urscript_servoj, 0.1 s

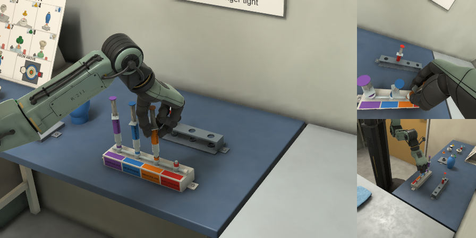R joints 50 2 110 9 -84 -2, 418 -319 136, -2 20 -98, 70 -69 -16, 8, tips 19 40 148, 31 65 149, 8 69 149, -13 52 68. Torso joints 779. Base. Camera -734 -680 903, 82 21 -52, 22 -97 -5
servoj([0.8793, 0.0301, 1.9168, 0.1511, -1.4717, -0.0304])
rq_move(236)
set_thumb([0.019, 0.040, 0.148])
set_index([0.031, 0.065, 0.149])
set_middle([0.008, 0.069, 0.149])
set_ring([-0.013, 0.052, 0.068])
set_torso([0.779])
set_base([0.000, 0.000, 0.0000])

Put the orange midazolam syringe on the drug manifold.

servoj([0.8141, 0.0001, 1.9474, -0.0107, -1.4504, 0.3059])
rq_move(255)
set_thumb([0.020, 0.049, 0.146])
set_index([0.030, 0.062, 0.148])
set_middle([0.008, 0.065, 0.148])
set_ring([-0.013, 0.051, 0.068])
set_base([0.000, 0.000, 0.0001])
